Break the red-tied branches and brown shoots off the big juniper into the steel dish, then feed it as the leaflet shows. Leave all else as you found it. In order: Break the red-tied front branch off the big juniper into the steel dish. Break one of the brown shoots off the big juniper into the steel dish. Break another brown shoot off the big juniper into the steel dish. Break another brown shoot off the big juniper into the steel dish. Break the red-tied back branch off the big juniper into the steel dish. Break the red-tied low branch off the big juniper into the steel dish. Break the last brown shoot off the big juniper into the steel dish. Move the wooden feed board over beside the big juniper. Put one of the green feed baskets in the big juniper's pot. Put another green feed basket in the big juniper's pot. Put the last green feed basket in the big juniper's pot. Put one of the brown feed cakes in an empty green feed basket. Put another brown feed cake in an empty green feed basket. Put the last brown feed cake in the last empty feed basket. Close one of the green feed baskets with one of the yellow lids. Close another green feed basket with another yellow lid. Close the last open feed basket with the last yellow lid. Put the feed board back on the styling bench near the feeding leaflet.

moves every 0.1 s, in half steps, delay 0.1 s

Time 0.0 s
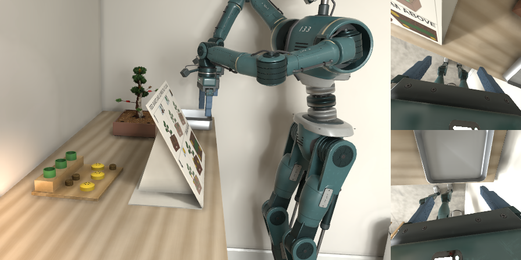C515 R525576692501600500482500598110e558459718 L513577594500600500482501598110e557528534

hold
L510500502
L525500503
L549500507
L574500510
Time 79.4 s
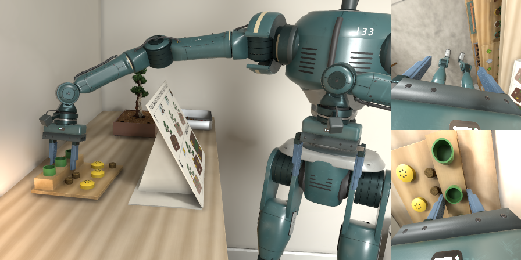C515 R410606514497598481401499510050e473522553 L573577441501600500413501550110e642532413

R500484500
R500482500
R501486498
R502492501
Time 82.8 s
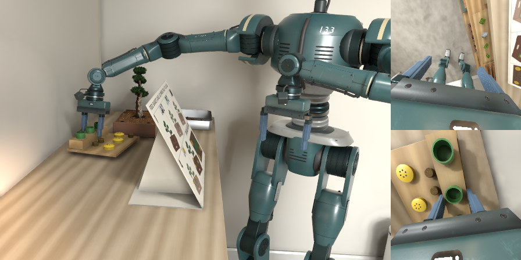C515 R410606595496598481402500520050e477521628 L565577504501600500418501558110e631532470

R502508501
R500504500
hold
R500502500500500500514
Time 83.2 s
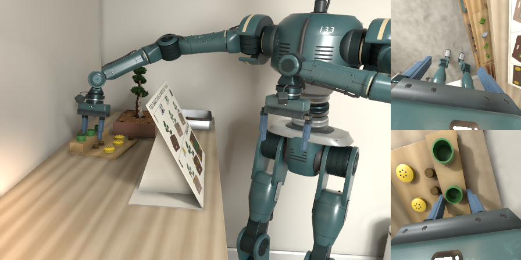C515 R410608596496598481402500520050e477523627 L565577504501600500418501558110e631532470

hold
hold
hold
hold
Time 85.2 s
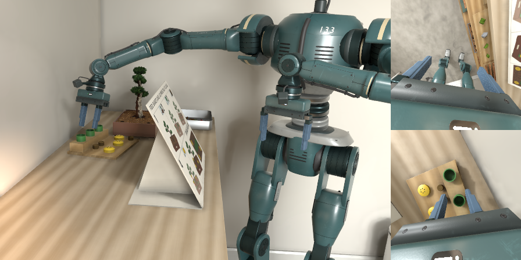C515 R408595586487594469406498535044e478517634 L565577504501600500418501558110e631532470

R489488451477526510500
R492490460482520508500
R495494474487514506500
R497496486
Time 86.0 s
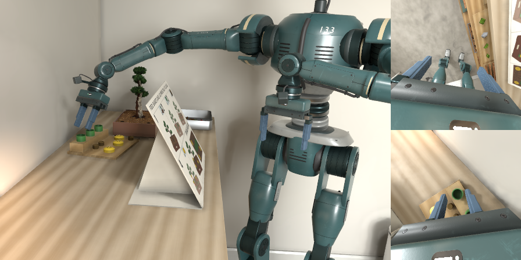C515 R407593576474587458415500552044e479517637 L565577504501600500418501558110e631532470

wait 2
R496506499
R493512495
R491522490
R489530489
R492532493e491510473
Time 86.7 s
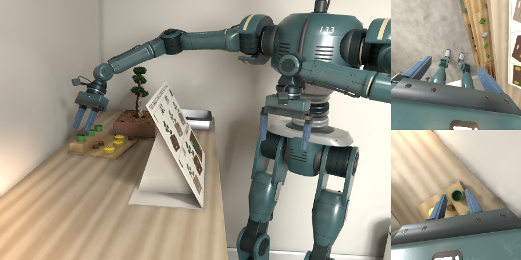C515 R405595575474587458415500552044e479518635 L565577504501600500418501558110e631532470

R497528497
R498520499
R500514500
R501506498
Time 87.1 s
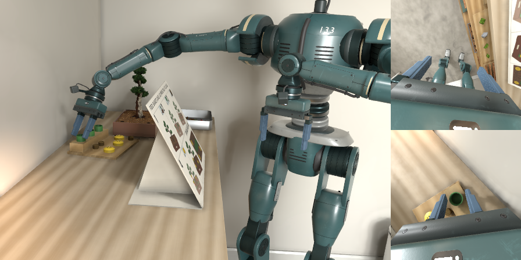C515 R404601574474587458415500552044e478520631 L565577504501600500418501558110e631532470

hold
hold
R499500502500500500485
hold
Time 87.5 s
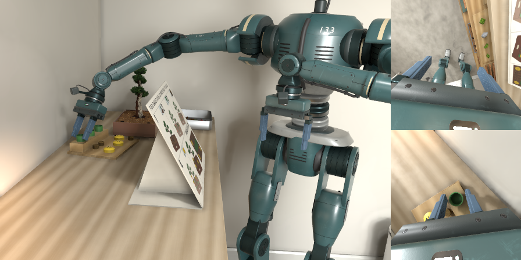C515 R405602574474587457415500552041e478521630 L565577504501600500418501558110e631532470

hold
hold
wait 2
R500488500
R500472500
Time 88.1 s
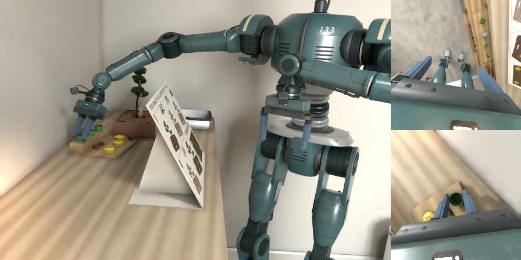C515 R404602574474587458415500552032e478521630 L565577504501600500418501558110e631532470

R502450501
R506438502500502500500
R518436514501508496500
R536444529500514494500
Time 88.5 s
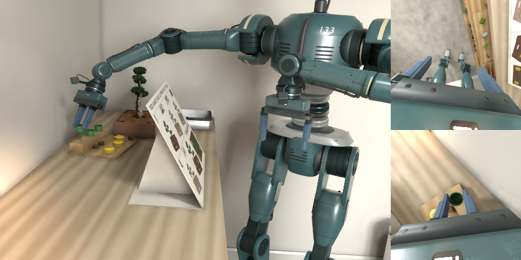C515 R405591574473587458415500553032e478517634 L565577504501600500418501558110e631532470

R558456549502524490500
R576466562503530486500
R583474567503534488500
R585482568503536493500
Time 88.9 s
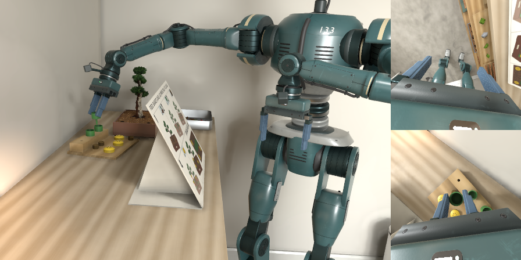C515 R418582585473590465426504568032e485512650 L565577505501600500418501558110e631532470

R582488565502538501500
R576494564502538507500e573496572 Le500498500
R569498564501536509500
R566502563498536510500
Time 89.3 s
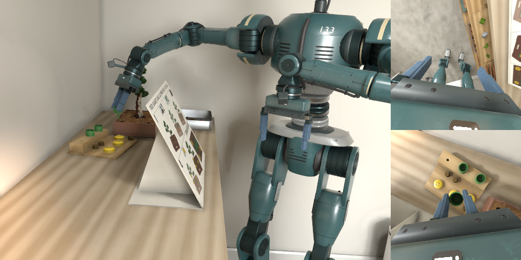C515 R435580601460589476450501586032e503510670 L565577505501600500418501558110e631531470

R560506565498536510500
R556508565499538508500e567500542
R552514570499538504500
R548522575500538500500
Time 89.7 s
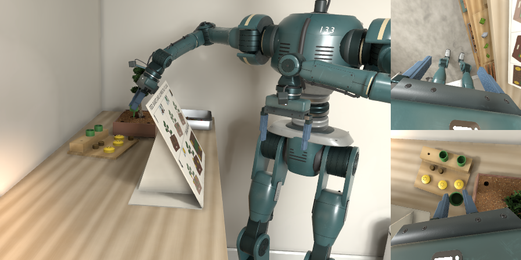C515 R447581615450586487474500597032e517510679 L565577504501600500418501558110e631532470

R544526578501538498500
R540524572501536496500e548506519
R534518556500528496500
R523514539499520497500
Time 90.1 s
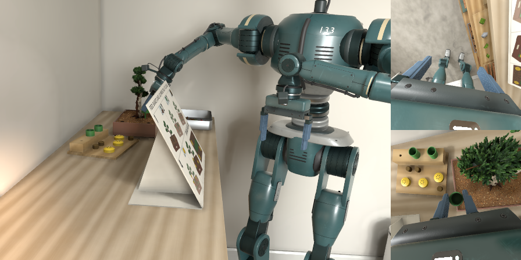C515 R454585629449586499497500600032e525510683 L565577504500600500418501558110e631532470

R512508520
R502502505
R500500500
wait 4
R499506502
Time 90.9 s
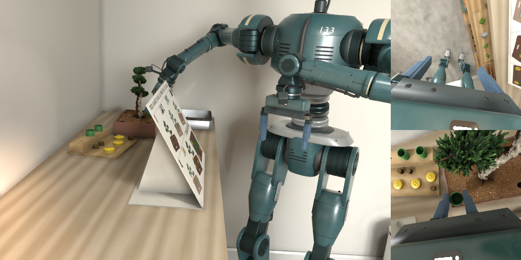C515 R456587632450587501503500600032e529510684 L565577504501600500418501558110e631532470

R499514504
R498522506
R499526504
R499528502
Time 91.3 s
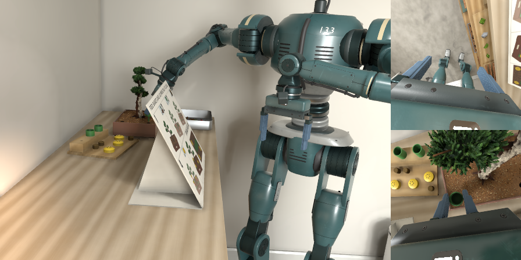C515 R456590633450587501503500600032e528510684 L565577504501600500418501558110e631532470

R500528500
R500526500
R500524500
R500520500
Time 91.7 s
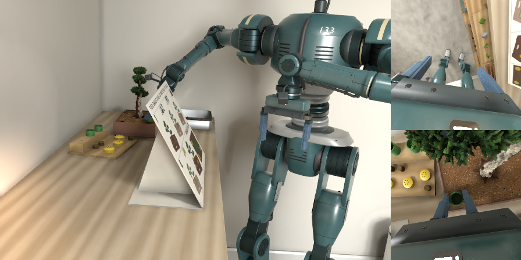C515 R456596633450587501503500600032e526512683 L565577504501600500418501558110e631532470

R500514500500500500512
hold
hold
R499504497500500500500
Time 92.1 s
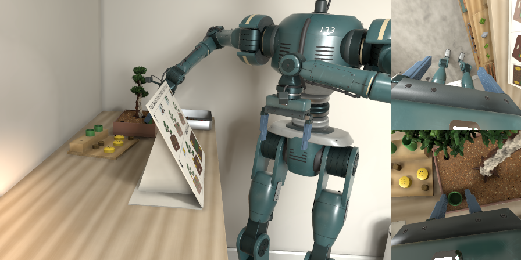C515 R456598634450587502503500600043e525513683 L565577505500600500418500558110e631532470

hold
hold
hold
R498492495
R497478492
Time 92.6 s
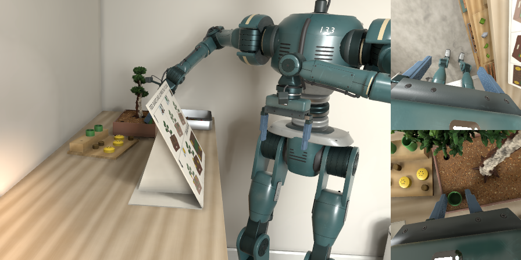C515 R456598634450586502503500600043e525513683 L565577505500600500418501558110e631532470

R490456481502502501500e501496503
R485442468501504503500
R471440448500506504500
R457452434500508506500
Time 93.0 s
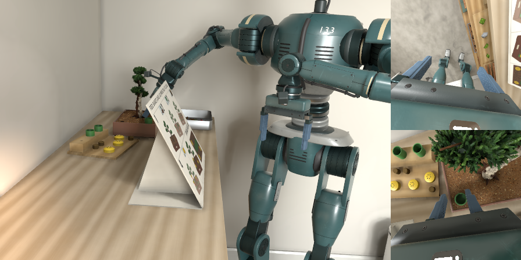C515 R454590630449586503504500600044e524512683 L565577504500600500418501558110e631531470

R437476430502508507500
R423500433502508507500
R415514436502508507500
R413520438500508506500
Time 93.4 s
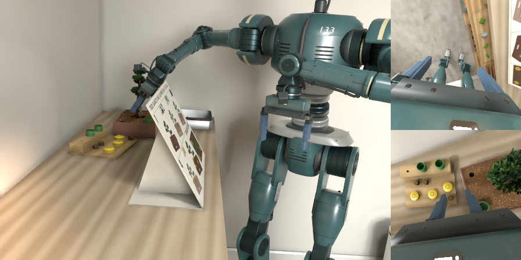C515 R443584616446584506510499600044e508513674 L565577504500600500418501558110e631531470

R411522437502508507500
R411522437502508507500
R414522440502506507500
R419520444500506506500
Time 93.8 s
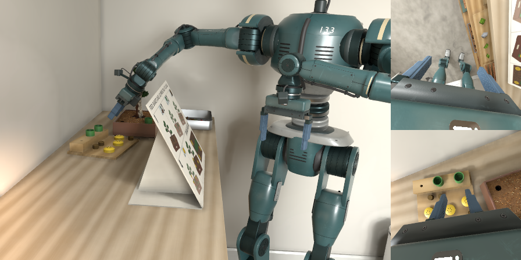C515 R425588602442581510516499599044e490513657 L565577504500600500418501558110e631531470

R436516455500506504500
R456510470500504504500e471498448
R477504487e487494473
hold
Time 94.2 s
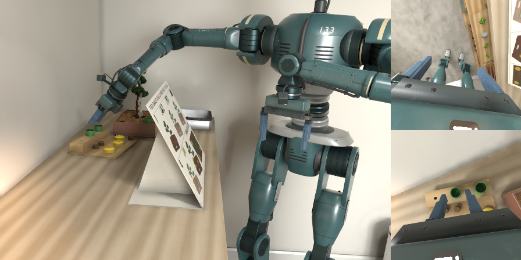C515 R411592592440579513520499598044e481513641 L565577504501600500418501558110e631531470

hold
hold
hold
hold
hold
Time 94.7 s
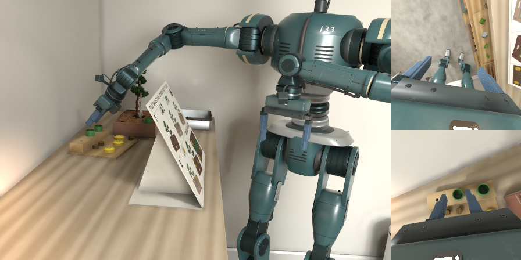C515 R411592592439579513520500598044e480512640 L565577504501600500418501558110e631531470

R495508502
R490514504
R487524506
R486530507
R490532504
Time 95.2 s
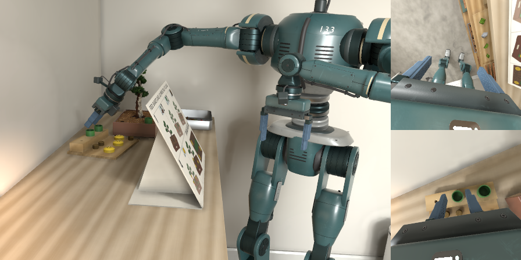C515 R409595593439579513520500598044e480513638 L565577504501600500418501558110e631531470

R494528504
R497522501
R499516502
hold
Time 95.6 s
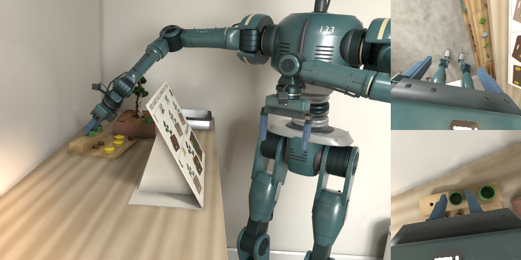C515 R407601594439579513520500598044e478515635 L565577504501600500418501558110e631531470

hold
R501500498
R501500498500500500485
hold
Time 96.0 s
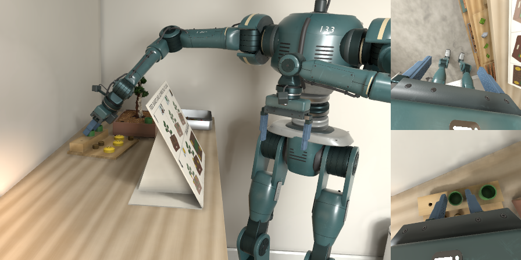C515 R407602593439579513520500598044e478515635 L565577504501600500418501558110e631531470

hold
hold
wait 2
R500486500
R500472500
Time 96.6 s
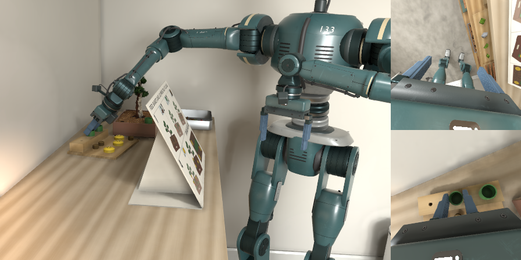C515 R407601593439579513520500598032e479515635 L565577504501600500418501558110e631531470

R499450502
R505438504
R520440514500498500500
R540452529503496499500
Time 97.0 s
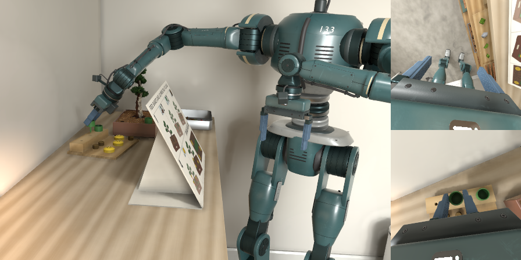C515 R408591594439579512520500598032e480513640 L565577504501600500418501558110e631531470

R563470547504494500500
R581482556506494502500
R588490565507494505500e569512586
R589490568505496509500e575516581
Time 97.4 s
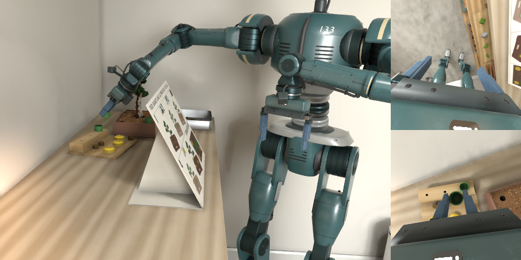C515 R422585604438578512516497599032e489513655 L565577505501600500418501558110e631531470

R589490569504498510500e585516579
R585490572504500512500
R580492575502500512500
R572494580501500509500
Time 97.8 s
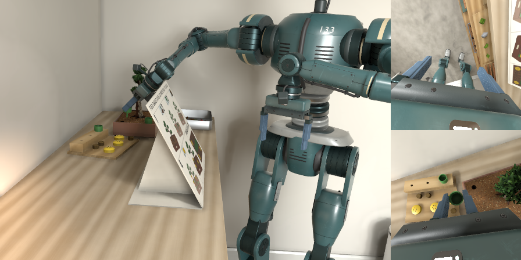C515 R439582619432572513514495599032e506515672 L565577504501600500418501558110e631531470

R557498589499502502500
R546502600499502497500e609480541
R537504607498502493500e606472531 Le500500500
R535506608497502492500e589448520
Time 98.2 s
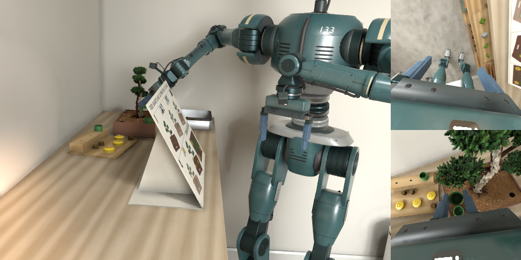C515 R451582638431571513515496599032e527512684 L565577504501600500418501558110e631531470

R532508609495504491500e558416506
R528512608495504491500e533416494
R520516607495506491500e523436492
R515518603495506491500
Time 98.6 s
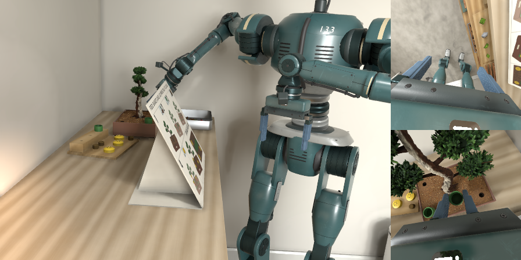C515 R456584664437576513518499598032e542495685 L565577504501600500418501558110e631532470

R511514582496504494500
R508510555498504495500
R504506527
hold
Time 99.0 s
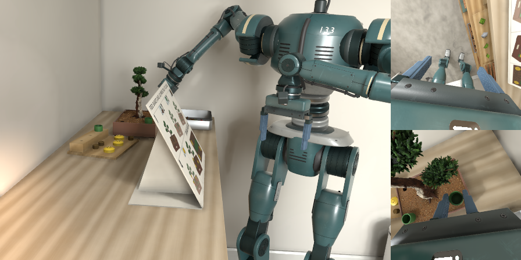C515 R458586676440579513521500598032e542491685 L565577505500600500418501558110e631532470

hold
hold
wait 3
R497506501
R497514501
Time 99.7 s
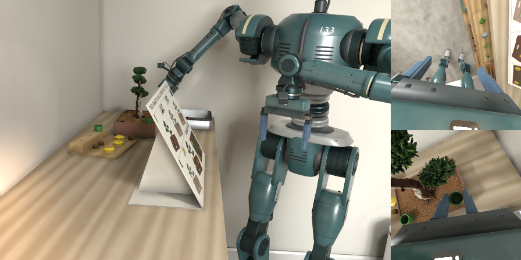C515 R458587677440579513521500598032e542491684 L565577504501600500418501558110e631532470

R497522503
R497526503
R497528501
R498528499
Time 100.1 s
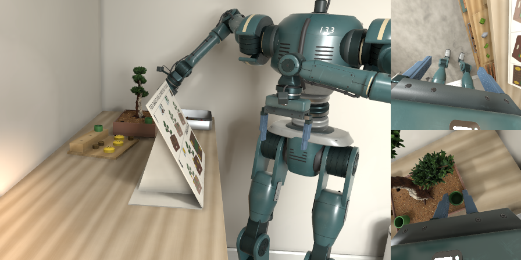C515 R457591677440579513521500598032e541494685 L565577505501600500418501558110e631532470

R500526500
R500524500
R500520500
R502514501500500500512
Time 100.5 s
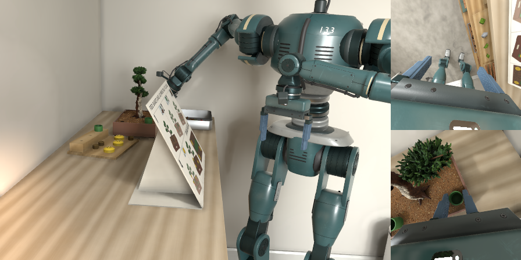C515 R457597677440579513521500598032e541500686 L565577504500600500418501558110e631532470

hold
R499504502500500500500
hold
R501504509
hold
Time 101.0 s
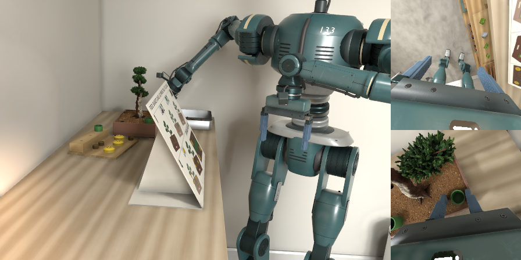C515 R457597676439579512520500598044e541502686 L565577504500600500418500558110e631532470

hold
R501494509
R502480507
R500456494504506501500
R504438469506510502500e503458493
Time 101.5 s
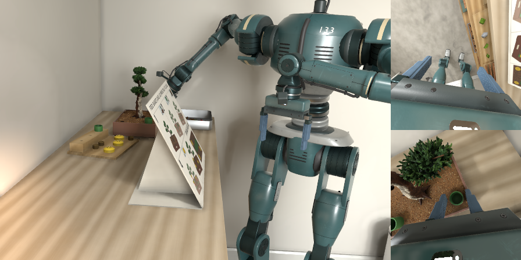C515 R457595677440579513521500598044e541500686 L565577505501600500418501558110e631532470

R502432447509514504500e492462493
R498438430510518506500e483482495
R492460417509522506500
R487484409507524505500
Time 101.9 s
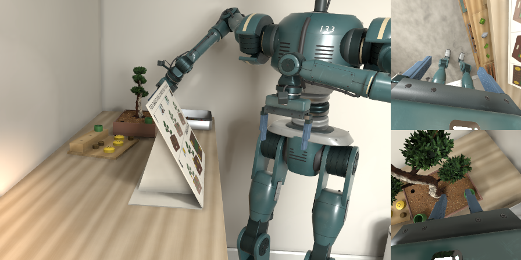C515 R457582665439575524532495595044e540493685 L565577504501600500418501558110e631531470

R480502404505524504500
R476512402503524503500
R468516406499526502500
R458514410498528499500
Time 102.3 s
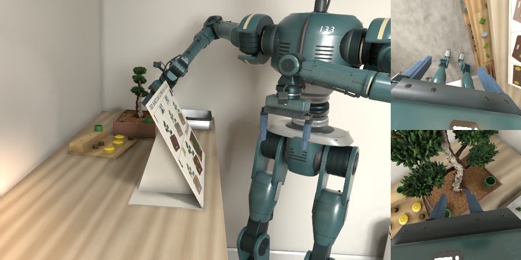C515 R454582645442573536548494588044e522502681 L565577505501600500418501558110e631531470

R445512416493530495500
R435510420490530494500
R427510428489530496500
R423514435493530497500
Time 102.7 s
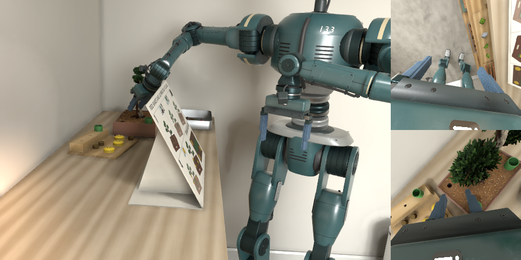C515 R442585628453577544565496576044e499510667 L565577504500600500418501558110e631531470

R418518442494530500500
R413522448496530500500
R413522455497528501500
R416520458499526504500
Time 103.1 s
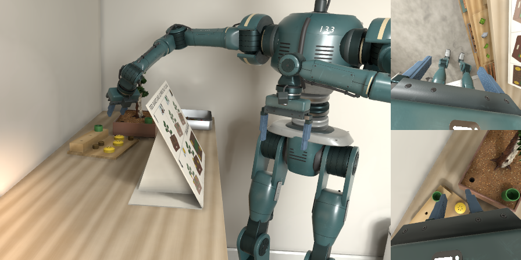C515 R425589615465579550581498559044e484513647 L565577504500600500418501558110e631531470

R435516468499520504500
R454512480499514502500e480506436
R477506493e491502468
Re498500493
